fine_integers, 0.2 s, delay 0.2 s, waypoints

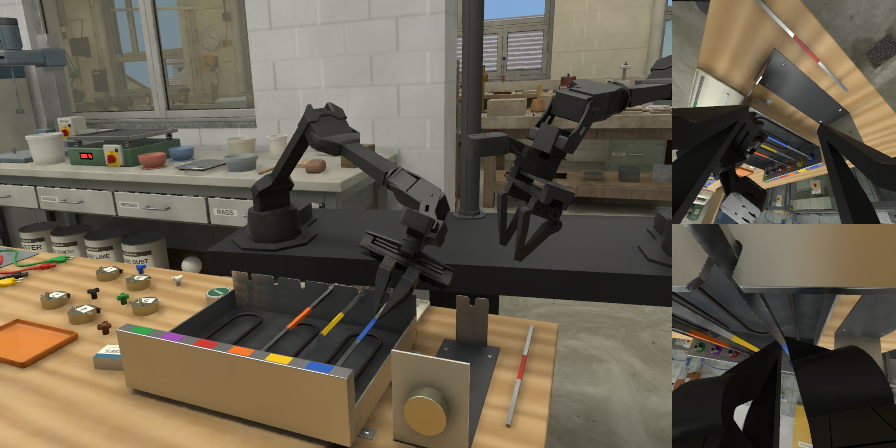R 525 -94 887, 69 -33 -64, 12 93 -35, 5. L 488 91 989, 11 -35 -93, 96 28 1, 66. Camera 1230 69 1239, -91 -29 -28, -29 96 -5
52488,-9366,88679,-260,23117,-4772,516,48766,9134,98876,16916,22518,-3163,6600

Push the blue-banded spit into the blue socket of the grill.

52818,-9379,88712,-260,23117,-4771,1708,48824,9184,98929,16763,22592,-3315,6600
